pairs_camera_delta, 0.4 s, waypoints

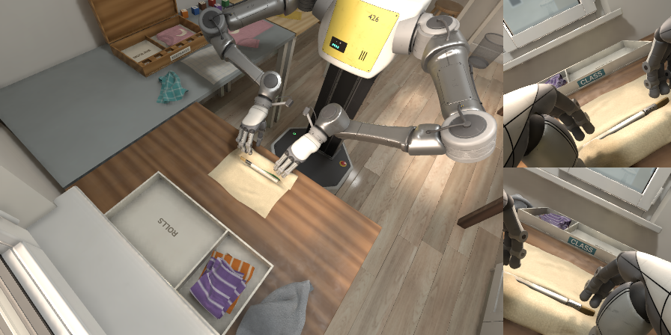R 8 -77 930, -4 79 61, -61 46 -65, 47, tips 14 20 134, 25 82 136, 7 83 135, -11 83 132. L 112 -7 890, -37 55 74, 60 -47 65, 47, tips 13 -19 134, 25 -82 135, 6 -82 135, -11 -82 132. Base. Camera 774, 6 -56 -83

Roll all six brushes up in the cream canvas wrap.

R: position x=-3 y=+11 z=-1 rotation rx=+2.0 ry=+2.3 rz=-2.0 grip=+7 thumb thumb_x=+0 thumb_y=-3 thumb_z=+0 index index_x=+0 index_y=+4 index_z=+0 middle middle_x=+0 middle_y=+4 middle_z=+0 ring ring_x=+0 ring_y=+3 ring_z=+0 | L: position x=-8 y=+6 z=+2 rotation rx=+2.7 ry=+1.0 rz=+0.1 grip=+7 thumb thumb_x=-1 thumb_y=+4 thumb_z=+0 index index_x=+0 index_y=-4 index_z=+0 middle middle_x=+0 middle_y=-4 middle_z=+0 ring ring_x=+0 ring_y=-4 ring_z=+0 | base forward=+0 left=+0 turn_left=+0.0
